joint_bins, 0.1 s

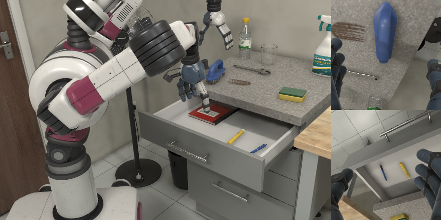R joints 144 23 72 111 -65 -71 -33, 506 -27 1003, 12 8 -99, -41 91 3, 92, tips 0 -59 145, 23 51 147, 0 51 147, -23 51 147. L joints 159 14 -20 67 2 -72 -57, 639 463 1045, 1 0 -100, -84 54 -1, 124, tips 0 73 145, 23 -69 147, 0 -69 147, -23 -69 147. Torso joints 122. Camera 404 -1100 1518, 0 89 -45, 100 -3 -7

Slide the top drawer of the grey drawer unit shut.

122 132 124 139 114 137 123 150 128 130 128 128 126 128 128 126 128 128 126 128 128 128 128 127 128 127 128 255 128 128 128 128 127 128 128 127 128 128 127 128 128
